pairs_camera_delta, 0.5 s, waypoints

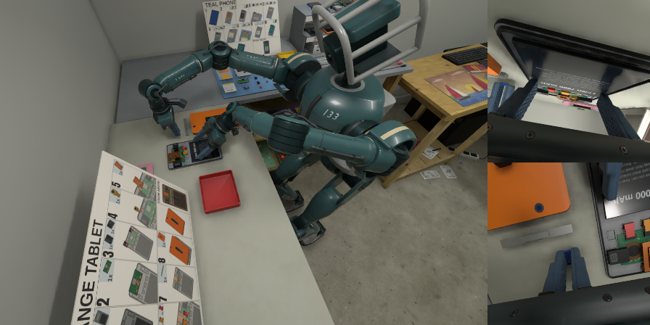R -277 -128 917, 19 56 80, 26 76 -59, 9. L -176 -59 860, -72 56 40, 27 76 -59, 86. Base. Camera 1516, -1 -61 -79

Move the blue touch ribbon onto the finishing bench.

R: position x=-2 y=+5 z=+9 rotation rx=+0.2 ry=+0.0 rz=+0.0 grip=-9 | L: position x=+1 y=+6 z=+8 rotation rx=+0.0 ry=+1.1 rz=-0.8 | base forward=+0 left=+0 turn_left=+0.0
